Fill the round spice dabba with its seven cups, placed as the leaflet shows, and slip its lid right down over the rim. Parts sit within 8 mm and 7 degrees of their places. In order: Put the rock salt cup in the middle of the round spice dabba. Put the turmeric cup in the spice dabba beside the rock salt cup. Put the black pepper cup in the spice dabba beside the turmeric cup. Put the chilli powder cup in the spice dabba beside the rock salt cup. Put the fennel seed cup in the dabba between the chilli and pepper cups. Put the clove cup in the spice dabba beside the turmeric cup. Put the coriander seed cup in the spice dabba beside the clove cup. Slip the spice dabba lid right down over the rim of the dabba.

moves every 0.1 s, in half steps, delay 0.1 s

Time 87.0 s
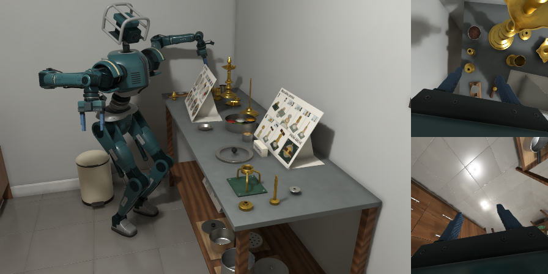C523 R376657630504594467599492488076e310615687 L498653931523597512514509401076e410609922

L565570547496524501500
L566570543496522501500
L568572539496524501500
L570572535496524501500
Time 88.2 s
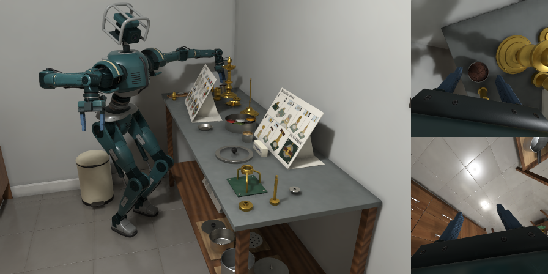C523 R376657630504594467599492488076e310615687 L528686949520598495476500403076e454628913

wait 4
L502500499
hold
hold
hold
L498514501
L496530501
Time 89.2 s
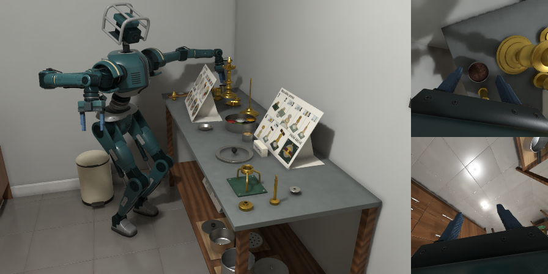C523 R376657630504594467599492488076e310615687 L529687949521598495476500403076e453628913

L496540501
L496542501500500500493
L498538501
L498530501
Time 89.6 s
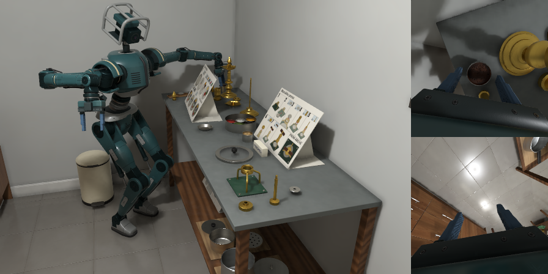C523 R376657630504594467599492488076e310615687 L528694950521598495476500403072e454629913

L500516500
hold
hold
L500500500500500500482
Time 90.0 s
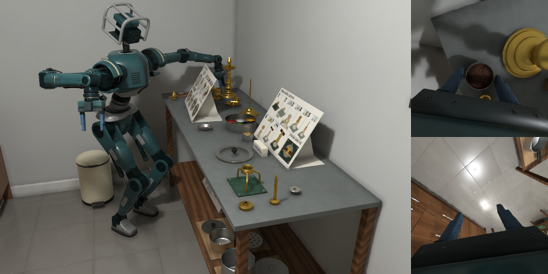C523 R376657630504594467599492488076e310615687 L528698950521598495476500403069e455631912

hold
hold
hold
hold
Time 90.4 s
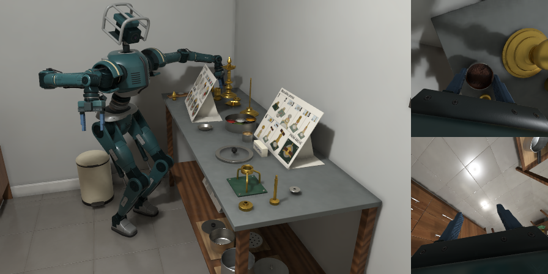C523 R376657630504594467599492488076e310615687 L528698950521598495476500403057e455631912

hold
L500480500500500500490
L499458498
L496434498500498500500
L492416494
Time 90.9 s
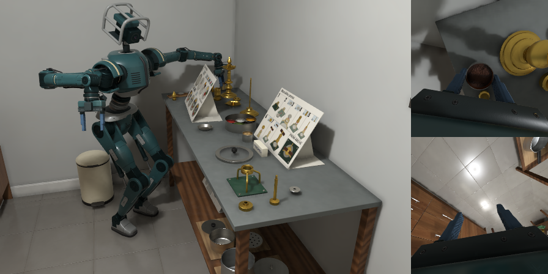C523 R376657630504594467599492488076e310615687 L527692949520598495476500403057e453629913

L480410483500494500500
L467412471500490500500
L456420461498486501500e429474527
L448430452498484501500e429482525
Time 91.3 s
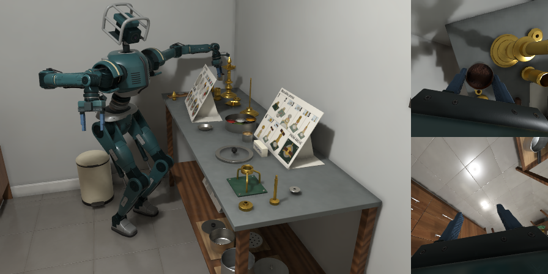C523 R376657630504594467599492488076e310615687 L522673945521598497482501402057e443623918

L441440448498484501500
L439444445498482501500
L436446442497480500500
L436450442497480500500
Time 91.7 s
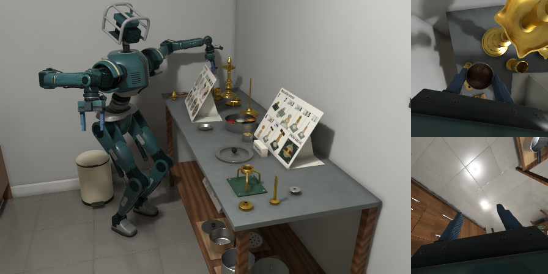C523 R376657630504594467599492488076e310615687 L510660933521598500495501400057e427618923

L435452440498480501500
L435454440497482503500e448492500
L434454439497482503500e452496499
L434454439498480501500
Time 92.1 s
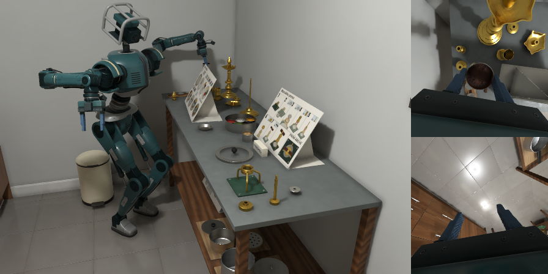C523 R376657630504594467599492488076e310615687 L495649921521598503510501401057e413615923

L432456440498480501500
L434458439497480503500
L437460443497480503500
L444464448498482501500
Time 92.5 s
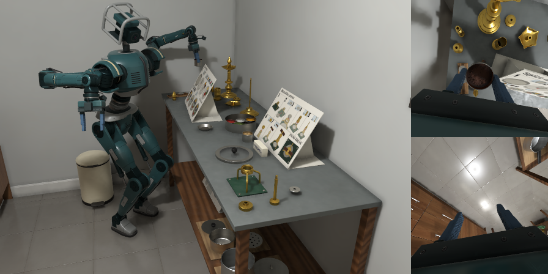C523 R376657630504594467599492488076e310615687 L481639908520598506526501403057e403613922

L456472459498488501500
L471482472498492501500e490498498
L487492488e498506501
L496498495e503502500
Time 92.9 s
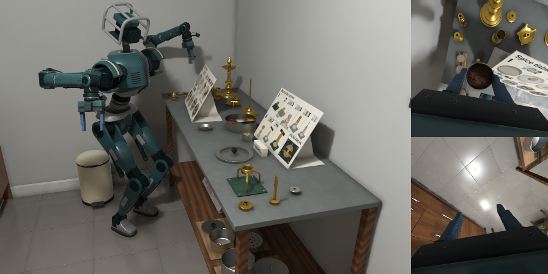C523 R376657630504594467599492488076e310615687 L472634900520598508534501406057e398611921

hold
L502500499
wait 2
B500499500
B501498500
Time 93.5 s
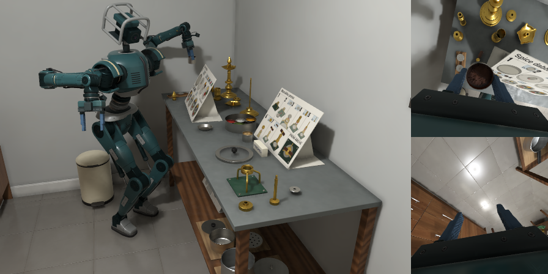C523 R376657630504594467599492488076e310615687 L472634900520598507534500406057e398611921

B503496501
B505494502
B506491503
B507489503
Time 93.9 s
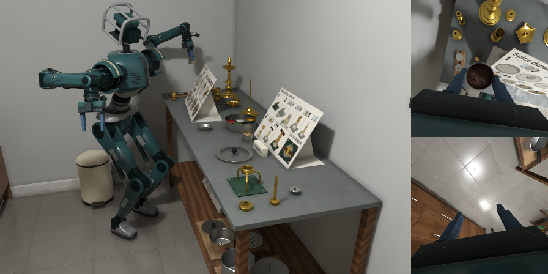C523 R377657628504594467599492489076e311615685 L472634898519598507534500406057e398611919

B508487503
B510486504
B511484504
B512481505
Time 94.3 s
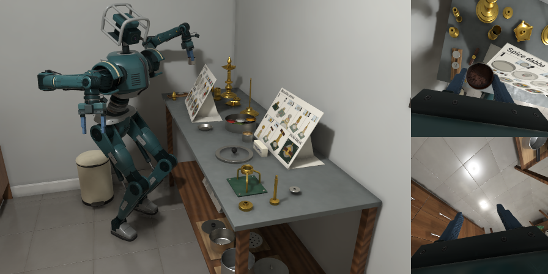C523 R380657621504594467599492490076e313615678 L472634892519598508535500406057e398611913

B514479505
B515478506
B516476506
B517474507
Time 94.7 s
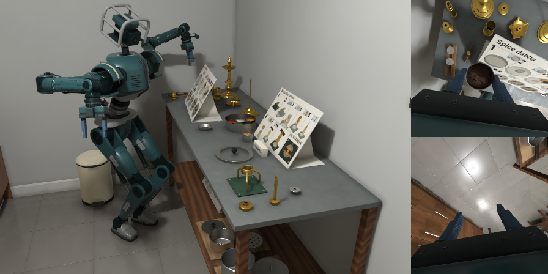C523 R385657610505594467599492492076e316615666 L472634882519598508537500407057e397611903

B518473507
B519471508
B520470508
B521468509
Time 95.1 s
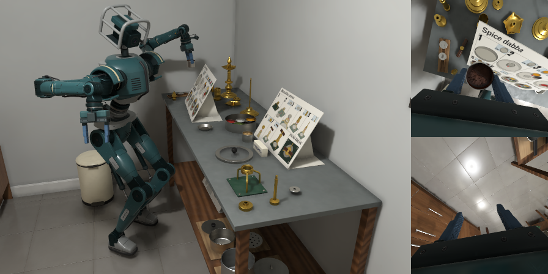C523 R391657595506594467599492494076e321615651 L472634870519598508539500408057e397611889

B522467509
B523466509
B524465509
B525464509
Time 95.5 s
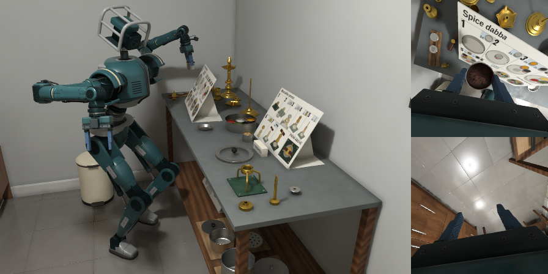C523 R399657578507594468600492497076e328615632 L472634855519598509542500409057e397611872

B525463510
B525462510
B525462510
B526462510
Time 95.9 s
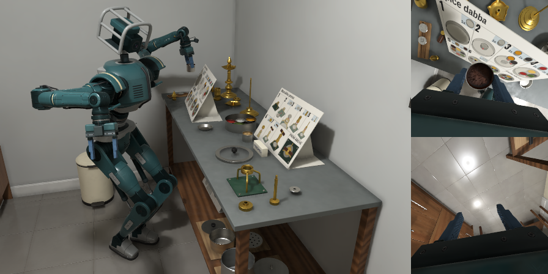C523 R408657559508594468600492500076e336615611 L474634838519598510544500410057e397611853

B527461511
B527460511
B526460510
B526460510
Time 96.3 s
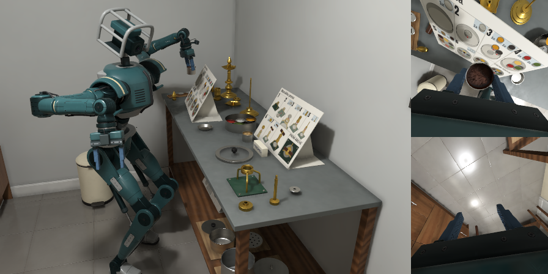C523 R419657540509594468600492503076e345615589 L475634820518598510547500412057e398611833

B527461511
B527461511
B526461510
B526461510
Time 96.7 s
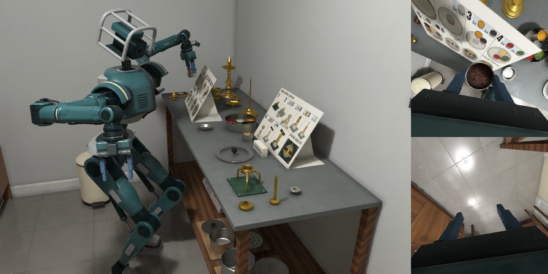C523 R430657520510594468599492506076e354615568 L478634803518598511550500413057e400611813

B526462510
B526462510
B525463510
B524464510
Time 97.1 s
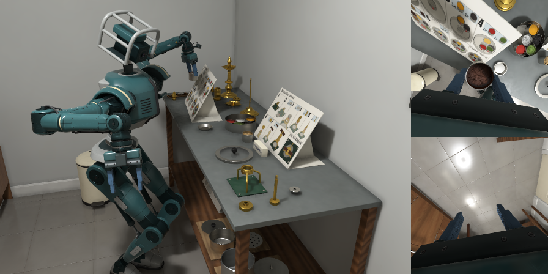C523 R442657502511594469599492509076e365615547 L480634786518598511553500415057e403611794

B523465509
B523466509
B522467509
B521468508
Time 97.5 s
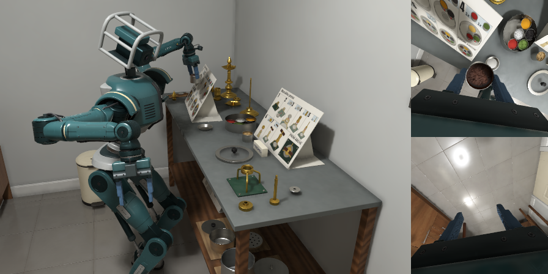C523 R453657486512594469599492512076e374615528 L483634770517598512555500417057e406611776

B520470508
B519471508
B518473507
B517474507
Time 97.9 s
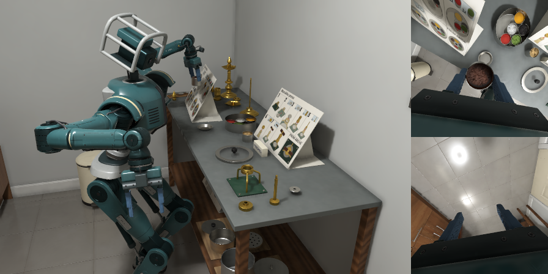C523 R463657472512594469599492514076e383615512 L486634757517598512557500418057e408611760

B516476506
B515478506
B514480505
B513481505
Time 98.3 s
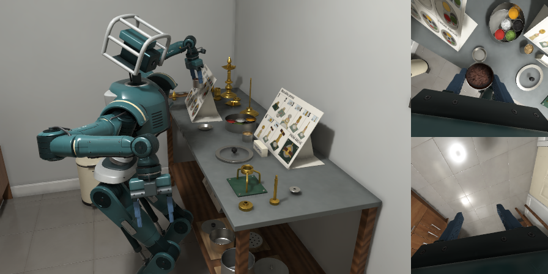C523 R470657461513594470598492516076e391615499 L488634747517598513559500419057e411611748

B511483505
B509486504
B508488503
B507489503
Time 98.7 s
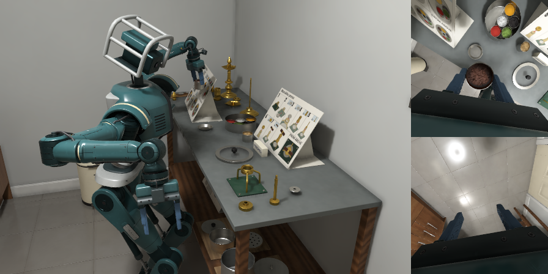C523 R476657454513594470598492517076e396615491 L490633740517598513560500420057e413611740

B506491502
B504494501
B503496501
hold
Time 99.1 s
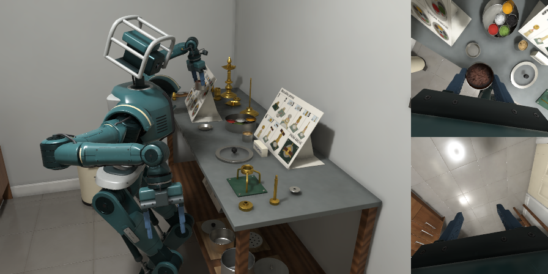C523 R479657451513594470598492518076e399615486 L491633736516598513560500420057e414611735

hold
hold
L512508508500494500500
L529516516500486500500
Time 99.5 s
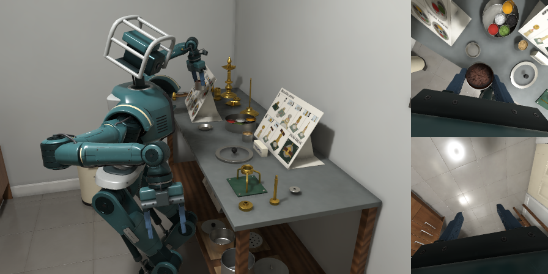C523 R479657450514594470598492518076e399615486 L491634737516598513561500421057e414611735

L547526527500478500500e529470507
L558532538500472500500e541464508
L566538541500468500500
L569542542500466500500
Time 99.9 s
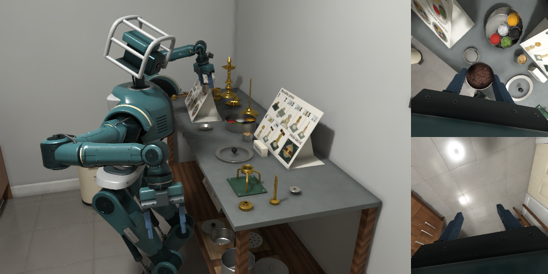C523 R479657450513594470598492518076e399615486 L502640743513598515574501433057e421606737

L571542543502466499500
L571542543501466497500
L571544543501466497500
L571546543502466499500
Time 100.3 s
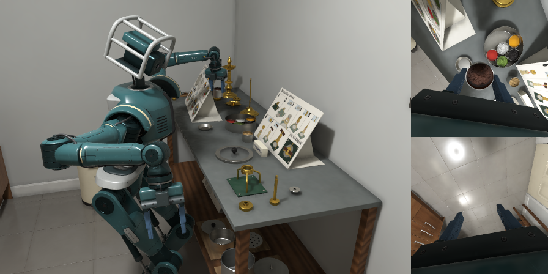C523 R479657450513594470598492518076e399615486 L517649753509598518589500454057e436606742

L571546543500466500500
L571548543500466500500
L571550543502466499500
L570552541502466499500
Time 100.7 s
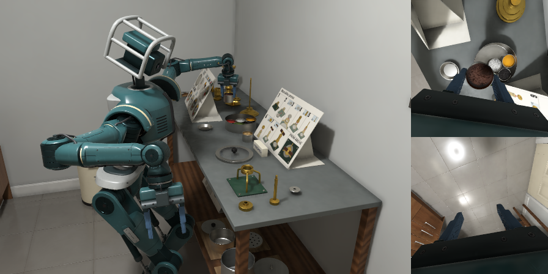C523 R479657450513594470598492518076e399615485 L533660762504598520598501478057e454615745

L569554542502466499500
L565558539502468499500e590574476
L560560533502472499500e579550470
L551556528502476499500e569534468
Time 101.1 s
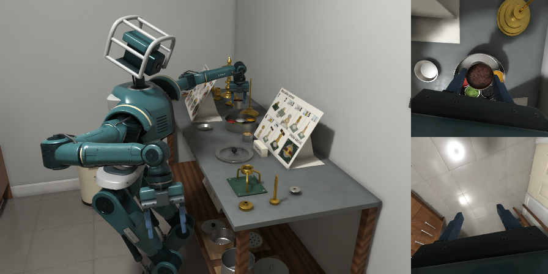C523 R479657450514594470598492518076e399615485 L547673771499598520600501503057e474632742

L531546517502486499500e542526477
L514534507502494499500
L503518503
hold
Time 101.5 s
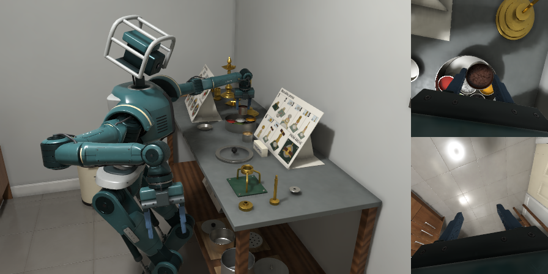C523 R479657450514594470598492518076e399615485 L553682774497598521599501512057e485637737

hold
hold
hold
L500500500499504498500
L497504499499512498500
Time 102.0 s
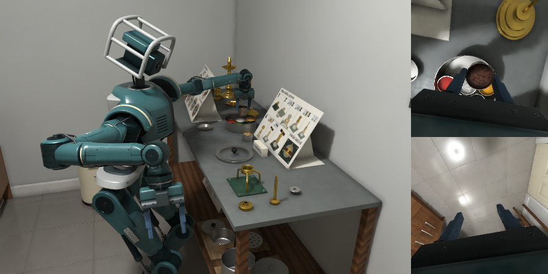C523 R479657450513594470598492518076e399615486 L553683774497598521599500512057e485638737

L497508499500512500500
L500510500
L500510500500502500500
L500510500
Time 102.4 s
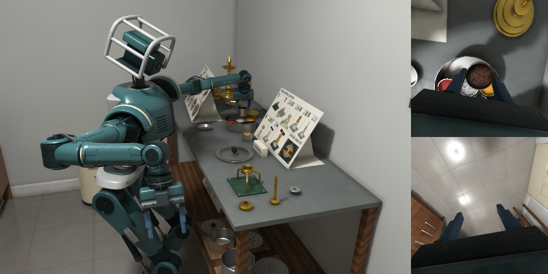C523 R479657450513594470598492518076e399615486 L553684774499598521600500505057e483638738

L501508502
L501508502
L501510502
L500512500
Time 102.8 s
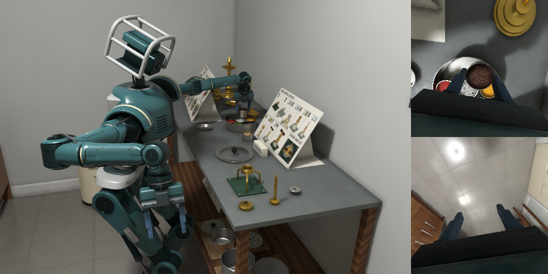C523 R479657450513594470598492518076e399615486 L553686774499598521600500505057e483638738

L500512500
L500510500
L499510498
L499512498
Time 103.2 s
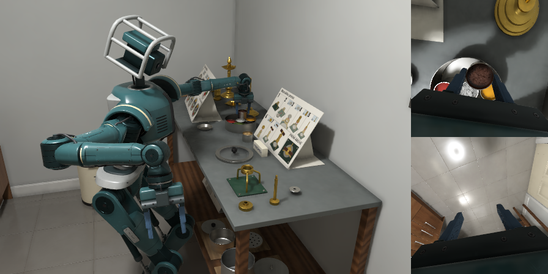C523 R479657450513594470598492518076e399615486 L553689774499598521600500505057e483639737

L500510500
L500510500
L500512500
L500512500
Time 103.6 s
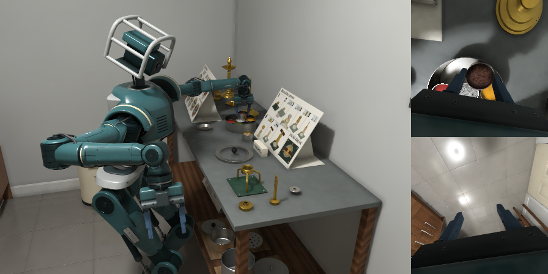C523 R479657450513594470598492518076e399615486 L553692774499598521600500505057e483639737

L500510500
L500510500
L500512500
L500512500
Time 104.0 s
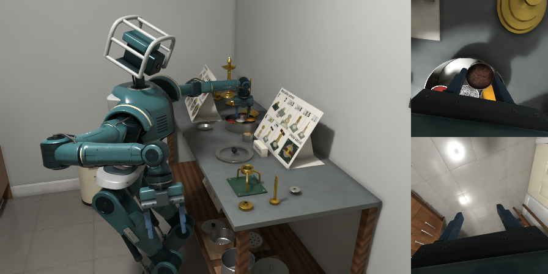C523 R479657450513594470598492518076e399615486 L553694774499598521600500505057e483640737

L500510500
L500510500
L500510500
L500508500
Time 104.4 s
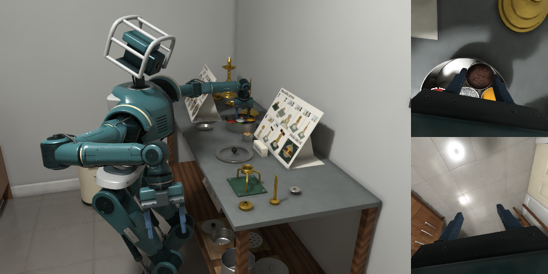C523 R479657450513594470598492518076e399615486 L553697774499598521600500505057e483641737

hold
L500502500
hold
hold
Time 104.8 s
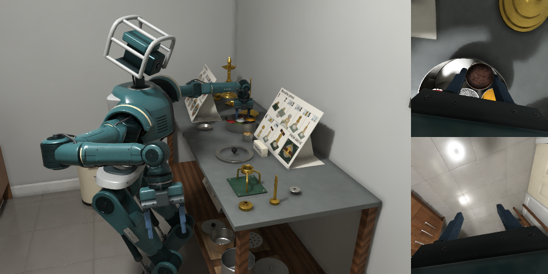C523 R479657450513594470598492518076e399615486 L553698774499598521600500505057e483641737

L500500500
hold
hold
L500500500500500500510
L500500500500500500504
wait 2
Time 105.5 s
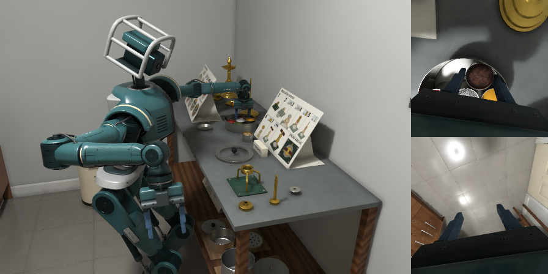C523 R479657450513594470598492518076e399615486 L553698774499598521600500505061e483641737

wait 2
L500480500
L499456498
L500432491500506500500
L502420479498514501515
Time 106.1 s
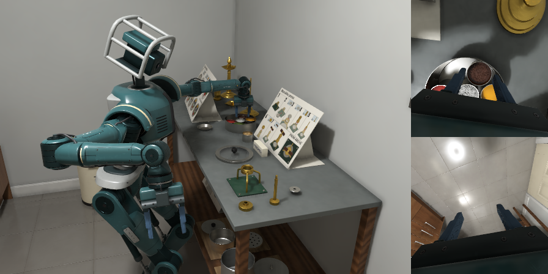C523 R479657450513594470598492518076e399615486 L552691774499598521600500505061e482640737

L501434462496524502500
L502458449496532500500
L504478444494536501500
L503490442492536501500
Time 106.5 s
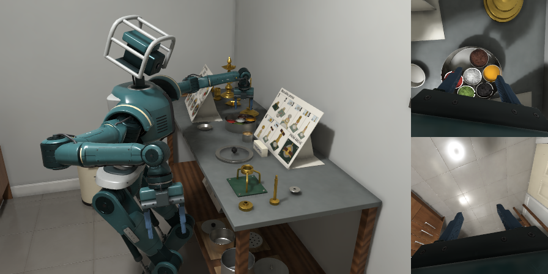C523 R479657450513594470598492518076e399615486 L553679765503598519599500485076e479636739

L503498442495536502500
L503500442495536502500
L501502443495536502500
L501504443495536502500
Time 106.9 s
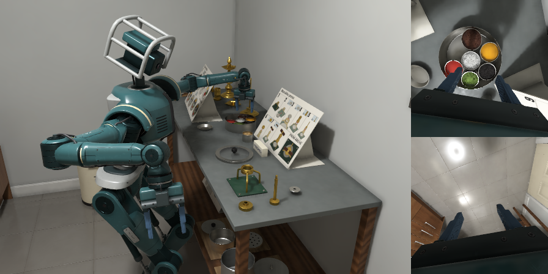C523 R479657450513594470598492518076e399615486 L554678752506599513591500458076e477634741

L501506443493536503500
L503508442493536503500
L503510442495536504500
L501512443495536504500
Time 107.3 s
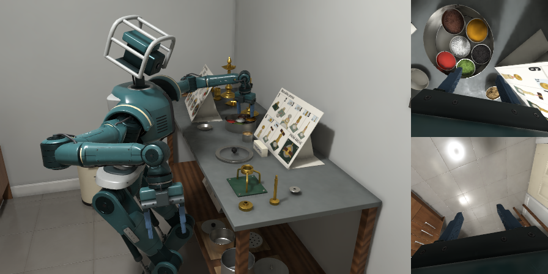C523 R479657450513594470598492518076e399615486 L554679740506600507576500435076e477635741

L501514443495536504500
L502514445497536503500
L502516445497536503500
L501516443496536506500
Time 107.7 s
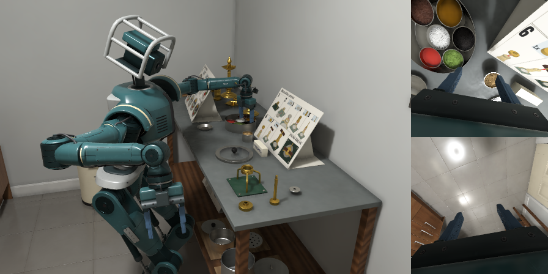C523 R479657450513594470598492518076e399615486 L555682727504600503555500416076e479637739

L500516445498534505500
L501514452498530505500
L499512463497524503500
L500508476498516501500
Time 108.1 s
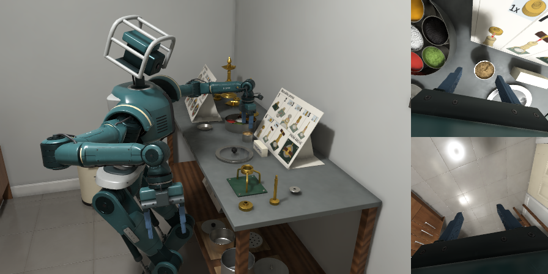C523 R479657450513594470598492518076e399615486 L555686716500600500533500405076e483641737

L500504489500508500500
hold
L502500499
hold
hold
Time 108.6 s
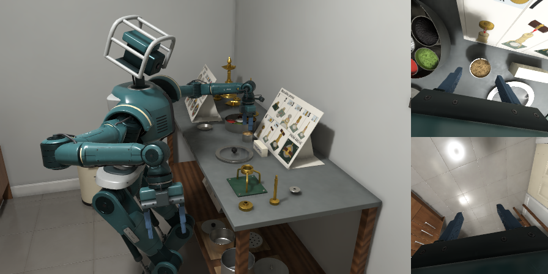C523 R479657450513594470598492518076e399615486 L555687713500600500527500404076e484642736

hold
L497514497
L493530494
L493540494
L497542497500500500493
